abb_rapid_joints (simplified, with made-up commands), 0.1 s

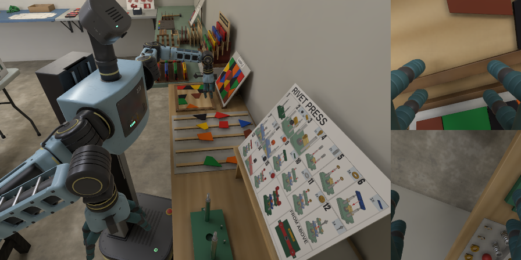R joints 110 113 -81 136 -74 115 164, 249 -402 229, 0 0 -100, 73 68 -1, 112, tips 19 -66 131, 19 66 131, -19 66 131, -19 -66 131. L joints 101 115 -108 99 -95 77 76, 287 601 49, 9 1 -100, -2 100 1, 63, tips 18 40 131, 19 -39 131, -19 -40 131, -19 39 131. Torso joints 674. Base. Camera 486 -607 747, -18 75 -63, 97 23 0
T_ROB_R: MoveAbsJ [110.3,112.6,-80.7,136.4,-74.2,115.1,163.6], v10, fine, tool0;
T_ROB_R: g_MoveTo 111.7;
T_ROB_R: Set_thumb [18.6,-65.9,131.2];
T_ROB_R: Set_index [18.6,65.7,131.2];
T_ROB_R: Set_middle [-18.6,65.7,131.2];
T_ROB_R: Set_ring [-18.6,-65.7,131.2];
T_ROB_L: MoveAbsJ [100.5,115.0,-108.2,99.4,-95.0,76.8,76.5], v10, fine, tool0;
T_ROB_L: g_MoveTo 62.6;
T_ROB_L: Set_thumb [18.2,39.7,131.5];
T_ROB_L: Set_index [18.6,-39.1,131.2];
T_ROB_L: Set_middle [-18.6,-39.7,131.3];
T_ROB_L: Set_ring [-18.6,39.1,131.2];
Set_torso [673.9];
Set_base [0.0,0.0,0.0];

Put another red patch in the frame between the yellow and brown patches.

T_ROB_R: MoveAbsJ [110.3,112.6,-80.7,136.4,-74.2,115.0,163.5], v10, fine, tool0;
T_ROB_L: MoveAbsJ [98.9,104.0,-109.4,105.3,-95.5,84.3,80.2], v500, fine, tool0;
T_ROB_L: g_MoveTo 62.8;
T_ROB_L: Set_thumb [18.2,40.0,131.5];
T_ROB_L: Set_index [18.6,-39.4,131.1];
T_ROB_L: Set_middle [-18.6,-40.2,131.3];
T_ROB_L: Set_ring [-18.6,39.3,131.1];
